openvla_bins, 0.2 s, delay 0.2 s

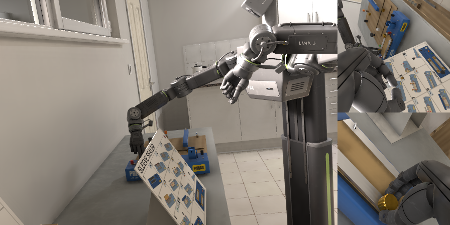R -124 203 1475, 12 98 18, 10 17 -98, 20, tips 12 22 105, 20 54 106, 5 54 105, -8 33 55, -18 33 50. L 181 -25 931, -42 91 -6, 6 -4 -100, 0, tips 15 -31 91, 16 -48 92, 6 -37 62, -8 -34 56, -18 -33 50. Base. Camera 535, -13 -98 -18

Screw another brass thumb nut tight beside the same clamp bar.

129 127 128 128 128 128 7 128 134 126 128 125 127 128 125 127 128 128 127 128 128 127 128 128 128 128 128 128 0 128 128 128 128 128 128 128 128 128 128 128 128 128 128 128 128 128 128
